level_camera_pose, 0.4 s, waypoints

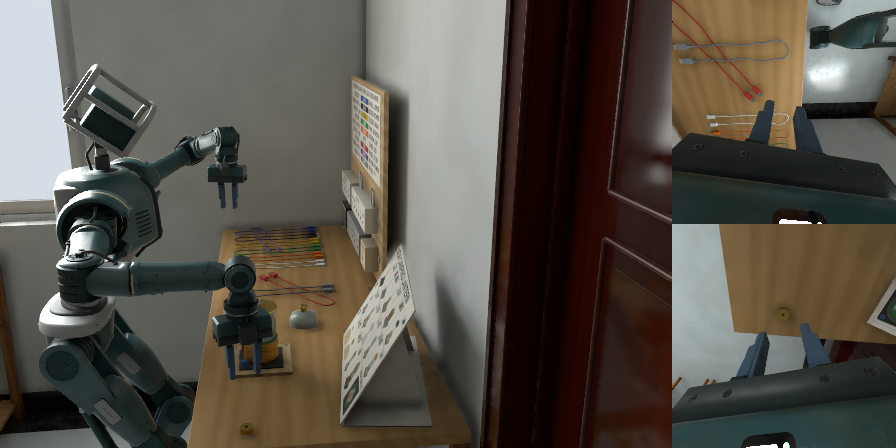R -193 669 1215, -1 100 0, 91 1 41, 42. L -335 524 1988, 0 100 0, -99 0 14, 27. Base. Camera 805, 0 29 96, 100 1 0
R452667554499600500591501541042 L416631747500600500401500514027 B500500500

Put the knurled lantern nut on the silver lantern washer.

R452691550499600500591501541042
